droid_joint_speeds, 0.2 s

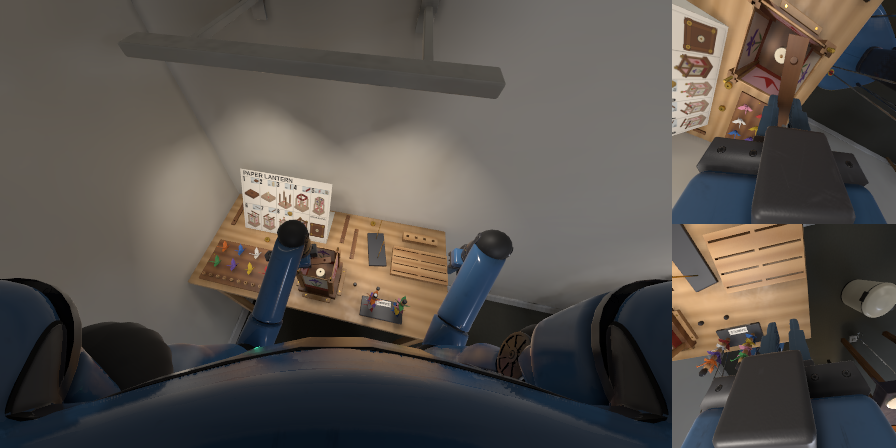R joints 31 -3 122 0 -114 -19, 369 -392 257, 9 -6 -99, -22 -98 3, 18. L joints -20 -2 121 0 -113 -64, 400 100 252, 9 -4 -100, -99 -11 -8, 19. Torso joints 839. Base. Camera 100 0 965, 54 0 -84, 0 -100 0

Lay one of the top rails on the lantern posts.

[0.00, 0.00, 0.00, 0.00, 0.00, 0.00, 0.81, -0.21, -0.13, 0.16, -0.03, 0.02, -0.52, 1.00, 0.000, 0.000, 0.000, 0.00]
